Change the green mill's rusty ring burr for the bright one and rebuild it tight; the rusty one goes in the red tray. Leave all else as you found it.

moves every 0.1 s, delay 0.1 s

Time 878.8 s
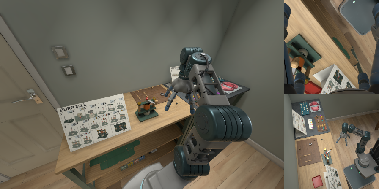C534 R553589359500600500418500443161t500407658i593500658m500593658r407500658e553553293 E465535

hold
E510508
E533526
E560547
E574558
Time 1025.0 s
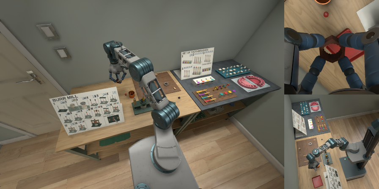C550 R445633402500600499415500447040t500471656i530500657m500531657r471500657e491574350 E485550

R451525490501477501500i477501490m498478490r520502491
R454529489501477501500i477501490m498478490r520502491
R463537490501477500500i477501490m498478490r520502491
R473542492501478500500i477502490m498478490r520502491
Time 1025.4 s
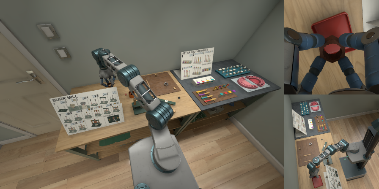C550 R427643399500600499434500425040t500471656i530500657m500531657r471500657e480581350 E485550

R485539496501482501500i477502490m498478490r520502491
R494530498500486501500i477502489m498478490r520502491
R499517500i477502489m498478490r520502491
Ri477502489m498478490r520502491
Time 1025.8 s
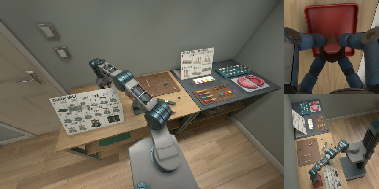C550 R419660397500600499458500409040t500471656i530500657m500531657r471500657e474590350 E485550

R500500500501500500500i477502489m498478490r520502491
Ri477502489m498478490r520502491
Ri477502489m498478490r520502491
R501500500i477502489m498478490r520502491
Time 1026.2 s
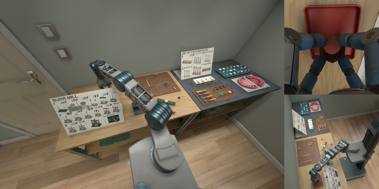C550 R419660397500600500459500409040t500471656i530500657m500531657r471500657e474590350 E485550

R504508501i477502489m498478490r520502491
R505517502i477502489m498478490r520502491
R504526502i477502489m497478490r520502491
R502530501i477502489m497478490r520502491
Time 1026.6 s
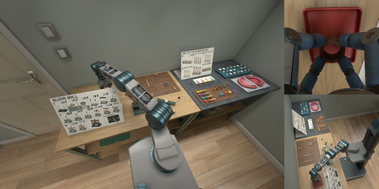C550 R421665397500600500459500409040t500471656i530500657m500531657r471500657e475591351 E485550

R501526500i477502489m497477490r520502491
R501520500i477502489m497477490r520502491
R501514500i477502489m497477490r521502491
R500510500i477502489m497477490r521502491
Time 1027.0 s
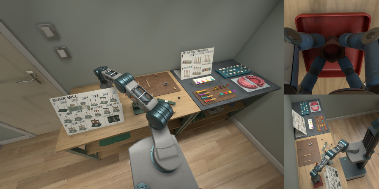C550 R421676398501600500459500409040t500471656i530500657m500531657r471500657e474595352 E485550

R500505500i477502489m497477490r521502491
Ri477502489m497477490r521502491
Ri477502489m497477490r521502491
Ri477502489m497477490r521502491
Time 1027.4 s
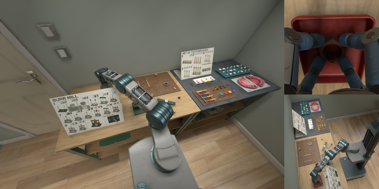C550 R421678398500600500459500409041t500471657i530500657m500531657r470500657e474596352 E485550

Rt500508497i482502492m498483493r516502494
Rt500503499i494501498m499494498r505501498
R500499500t500499500i501500500m500501500r499500500
Rt500497500i503500500m500503500r497500500
R500497500t500495500i505500500m500505500r495500500
R500489500t500484501i515500500m500515500r484500500e503499499
R500480500t500486501i513500500m500513500r487500500
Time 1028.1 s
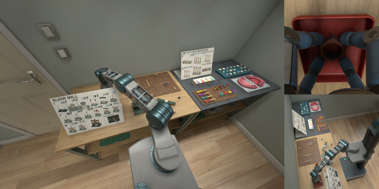C550 R421676398500600501459501409056t500463657i537500657m500538658r463500657e475595352 E485550

R502474500499502500500t500491500m500508500
R506471501499505500500i503500500
R520474506500510500500
R537480511500514500500
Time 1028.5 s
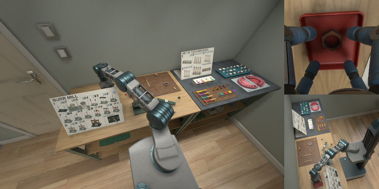C550 R425664399500600500452500412073t500454657i546500657m500546658r454500657e479589351 E485550

R548489514500516500500
R551496514499516500500
R551500514499516500500
R552500515500516500500
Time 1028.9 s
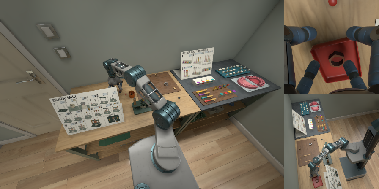C550 R442662404500600500435500424073t500454657i546500657m500546658r454500657e490583353 E485550

R552500515500516500500e536491504
R552499515500516500500e535493504
R552500515499516500500
R551500515499516500500
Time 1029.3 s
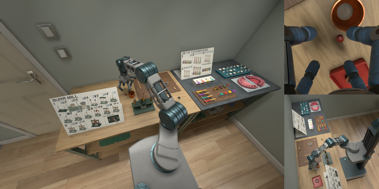C550 R467662411499600500417500444073t500454657i546500657m500546658r454500657e509577355 E485550

R552500515500516499500
R552499515500516499500
R552500515500516500500
R552500515500516500500
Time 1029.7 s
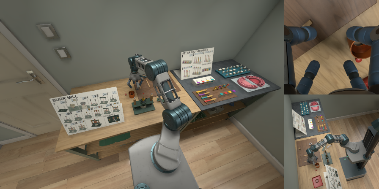C550 R489662417500600500406500465073t500454657i546500657m500546658r454500657e521575356 E485550

R552500515500516500500
R552500515500516500500
R552500515499516500500e528505506
R552500515499516500500
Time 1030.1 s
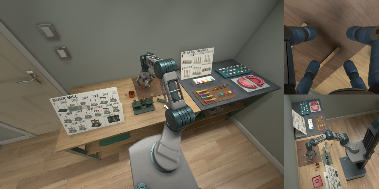C550 R511662424500600500401500488073t500454657i546500657m500546658r454500657e533575358 E485550

R552500515500516500500
R551500515500516499500
R551500515500516499500
R551500515501516500500
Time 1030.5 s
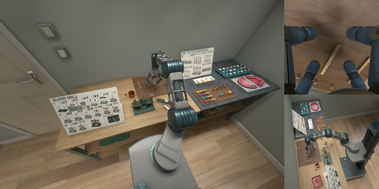C550 R533662430500600499401500512073t500454657i546500657m500546658r454500657e543577362 E485550

R552500515501516500500
R552500515500516500500
R550500515500516499500
R547502514500515499500
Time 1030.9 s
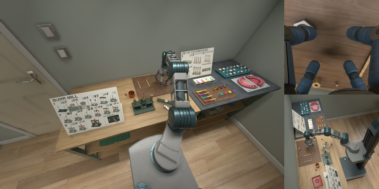C550 R555662436500600500406500535073t500454657i546500657m500546658r454500657e552583366 E485550

R535507510500512500500
R521513506500509500500
R509510503501505499500
hold
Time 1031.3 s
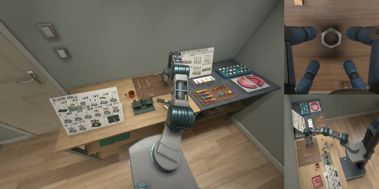C550 R566666439500600500412500548073t500454657i546500657m500546658r454500657e556589369 E485550

hold
R500500500500500500500
hold
hold
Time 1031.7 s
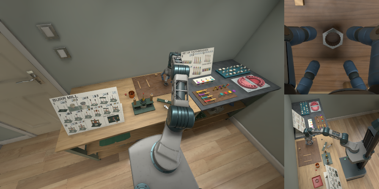C550 R566666440500600500412500548073t500454657i546500657m500546658r454500657e556589369 E485550

R499512498500501500500t500504500i495500500m500494500r505500500
R498524497500502500500e503507500
R499527499t500504500i495500500m500494500
R500523500t500504500i496500500r504500500
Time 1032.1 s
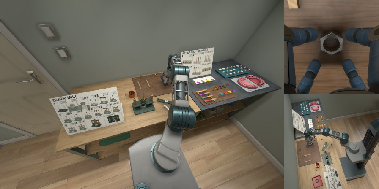C550 R565673439500600500413500550064t500458657i541500657m500540658r459500657e557592369 E485550

R500513500i495500499m500494498r505500499
Ri498500500m500499500r502500500
Rt500505499i492500498m500492498r507500498
Rt500499500i501500500m500501500r499500500
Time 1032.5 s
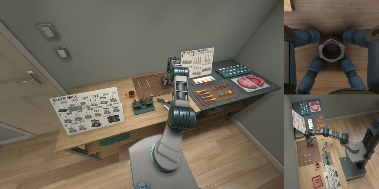C550 R565677439500600500413500550055t500462657i537500657m500536657r463500657e557593370 E485550

R500500500t500504501i497500501m500496501r503500501
Rt500503501i498500501
Rt500504501m500496501r503500501
Rt500506500i495500500m500495500r505500500
Rt500506500i495500500m500494500r505500500
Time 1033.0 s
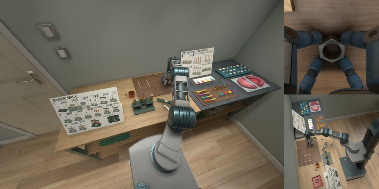C550 R565677439500600500413500550047t500466658i533500657m500532658r466500658e557593370 E485550

Rt500506499i495500500m500499499r505500500
Rt500502499i499500500m500497499r501500500
Rt500507497i491500497m500489496r509500497
Rt500512495i483500493m500480492r517500493
Rt500515493i478500490m500476489r522500490
Rt500515494
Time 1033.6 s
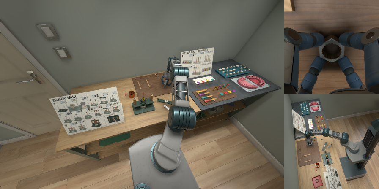C550 R565677439500600500413500550041t500470657i530500657m500530658r470500657e557593370 E485550

hold
hold
R500487500
R499473499
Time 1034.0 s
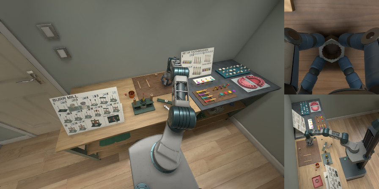C550 R565675439500600500413500550040t500471657i530500657m500530658r470500657e557592369 E485550

R498459498
R496452496
R494448493
R490448488
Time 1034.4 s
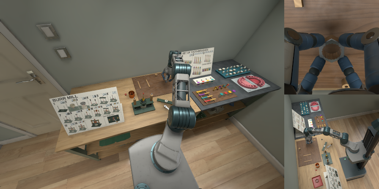C550 R564656437500600501413500550040t500471657i530500657m500530658r470500657e556583366 E485550

R485450483
R481454478
R476460473
R472466469499499500500e493472470
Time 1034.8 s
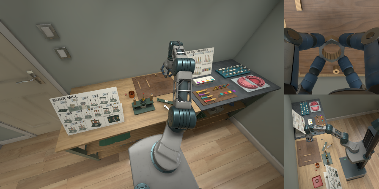C550 R558639430500600501413500550040t500471657i530500657m500530658r470500657e554573359 E485550

R468473465
R466479462
R464486460
R463492459
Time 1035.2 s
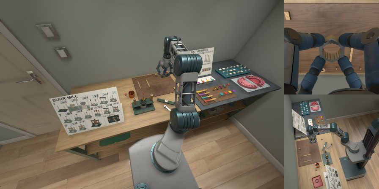C550 R542628413500600501413500549040t500471657i530500657m500530658r470500657e549558341 E485550

R463496458
R463498459
R463499459
R463500459
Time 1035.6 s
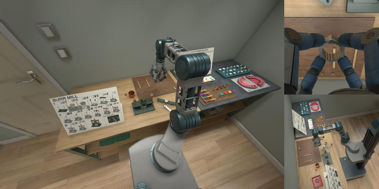C550 R527626396501600501413500549040t500471657i530500657m500530658r470500657e547551327 E485550

R463500458499499501500
R462500458
R463500459
R465500462
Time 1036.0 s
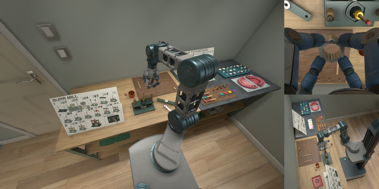C550 R512626379500600501412500548040t500471657i530500657m500530658r470500657e546548316 E485550

R471500468
R478500476
R488501487
hold
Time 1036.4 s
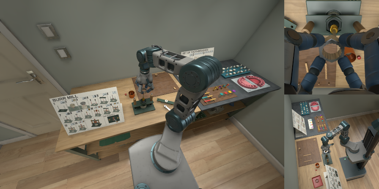C550 R503626369500600501412500548040t500471657i530500657m500530658r470500657e546548312 E485550

R499500499
hold
R500502500t500513495i479501490r521501490
R500513500
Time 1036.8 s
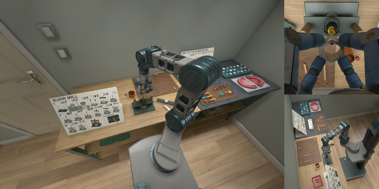C550 R502627368500600500412500548040t500471657i530500657m500530657r470500657e546547312 E485550

R499525500i479501490r521501490
R499533500i479501491r521501491
R500536500i479501491r521501491
R500538500i479501490r521501491
